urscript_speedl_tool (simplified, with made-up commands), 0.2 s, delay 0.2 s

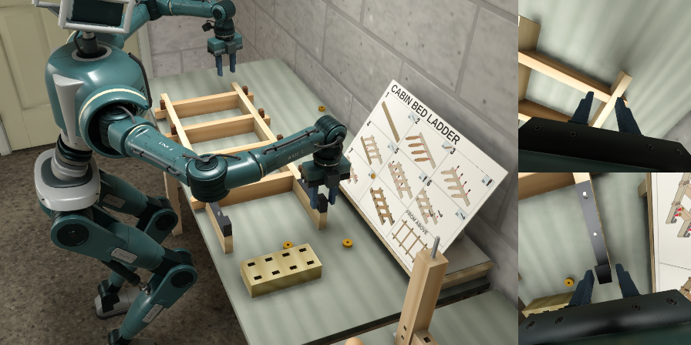R 160 877 1039, -1 100 0, 94 1 35, 40. L -112 831 1675, 0 100 0, 82 0 57, 39. Base. Camera 964, 0 60 80, 100 0 0

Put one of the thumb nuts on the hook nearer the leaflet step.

right: speedl(in_tool([0.094, 0.043, -0.102, 0.00, 0.00, 0.00]), a=5)
right: rq_move(151)
left: speedl(in_tool([0.000, 0.000, 0.000, 0.00, 0.00, 0.00]), a=5)
left: rq_move(164)
set_base([0.000, 0.000, 0.00])
